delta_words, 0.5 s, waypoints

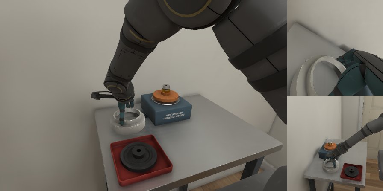R -61 319 530, 1 100 5, 16 -5 98, 81, tips 13 -18 99, 18 94 102, 3 93 104. Base. Camera 374, 1 41 91, 100 -2 0

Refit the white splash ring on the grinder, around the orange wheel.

R up 10 tipaway 0t498512504i499486505m500492501 B500500500
